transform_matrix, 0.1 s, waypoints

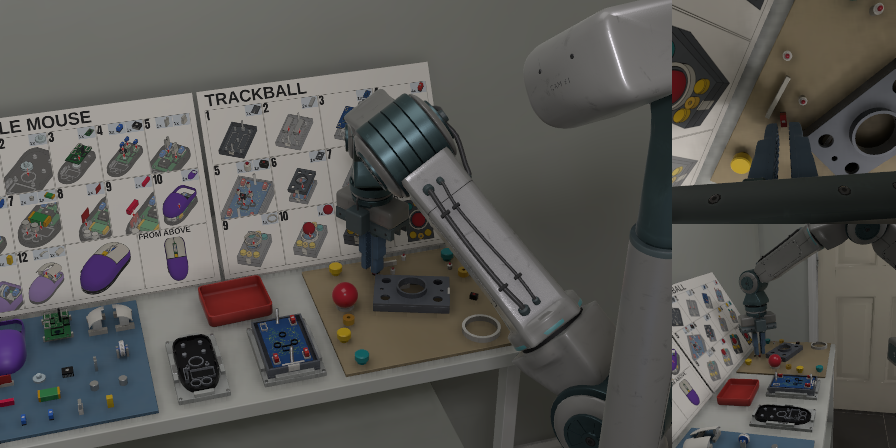R 630 -84 852, 0 0 -100, -97 -23 0, 9. Camera -543 784 1857, 70 -47 -54, -57 -82 -2
matrix: 0.227 -0.974 -0.002 0.630 -0.974 -0.227 0.000 -0.084 0.000 0.002 -1.000 0.852; gripper: 0.009

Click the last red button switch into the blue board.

matrix: 0.233 -0.973 -0.001 0.630 -0.973 -0.233 0.000 -0.084 0.000 0.001 -1.000 0.843; gripper: 0.010
